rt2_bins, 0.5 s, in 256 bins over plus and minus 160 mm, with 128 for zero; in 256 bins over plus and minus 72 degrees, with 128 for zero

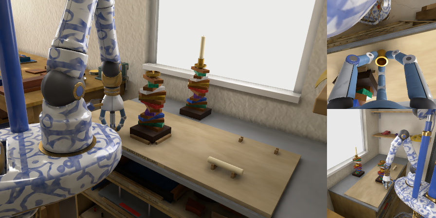R 260 185 44, 0 0 -100, 34 94 0, 23, tips 0 -19 146, 17 9 146, -17 10 146. Base. Camera -49 -721 499, 48 80 -36, 87 -49 5

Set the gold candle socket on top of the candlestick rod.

0 128 128 196 128 128 141 241 128 128 128 128 128 128 128 128 128 128 128 128
